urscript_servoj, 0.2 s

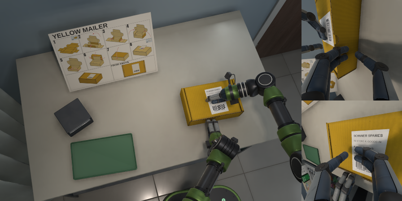R joints -3 15 62 71 -82 67, 560 -19 899, 13 51 -85, 15 -86 -49, 14, tips 0 -17 146, 12 16 146, -12 13 146. L joints -41 -7 86 -8 -70 40, 458 0 851, 79 -5 -62, -62 3 -79, 15, tips 0 16 145, 12 -15 146, -12 -16 146. Torso joints 778. Base. Camera 158 316 2144, 33 -6 -94, -14 -99 1
servoj([-0.0603, 0.2697, 1.0768, 1.2477, -1.4399, 1.1770]) # right
rq_move(227) # right
set_thumb([0.000, -0.017, 0.146]) # right
set_index([0.012, 0.016, 0.146]) # right
set_middle([-0.012, 0.013, 0.146]) # right
servoj([-0.7145, -0.1172, 1.5097, -0.1332, -1.2259, 0.6902]) # left
rq_move(224) # left
set_thumb([0.000, 0.016, 0.145]) # left
set_index([0.012, -0.015, 0.146]) # left
set_middle([-0.012, -0.016, 0.146]) # left
set_torso([0.778])
set_base([0.000, 0.000, 0.0000])

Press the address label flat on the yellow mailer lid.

servoj([-0.0577, 0.1843, 1.1822, 1.2462, -1.4520, 1.2012]) # right
rq_move(216) # right
set_thumb([0.000, -0.017, 0.145]) # right
set_middle([-0.012, 0.023, 0.148]) # right
servoj([-0.7145, -0.1160, 1.5086, -0.1339, -1.2269, 0.6904]) # left
rq_move(223) # left
set_index([0.012, -0.016, 0.146]) # left
